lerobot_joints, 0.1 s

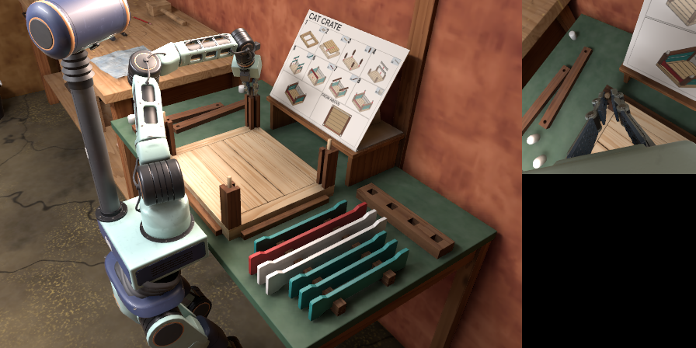R joints 103 -61 98 80 84 67 -51, 588 425 211, 37 36 -85, 71 -71 0, 12. Torso joints 364. Base. Camera -308 -958 1001, 46 67 -58, 83 -56 0
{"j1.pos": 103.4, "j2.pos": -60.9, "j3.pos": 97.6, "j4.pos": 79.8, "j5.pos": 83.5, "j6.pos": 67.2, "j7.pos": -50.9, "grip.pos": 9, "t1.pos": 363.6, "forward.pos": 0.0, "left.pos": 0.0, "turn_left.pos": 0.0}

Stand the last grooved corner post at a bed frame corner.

{"j1.pos": 104.2, "j2.pos": -62.6, "j3.pos": 99.2, "j4.pos": 79.5, "j5.pos": 84.0, "j6.pos": 66.5, "j7.pos": -51.0, "grip.pos": 0, "t1.pos": 362.7, "forward.pos": 0.1, "left.pos": -0.2, "turn_left.pos": 0.0}
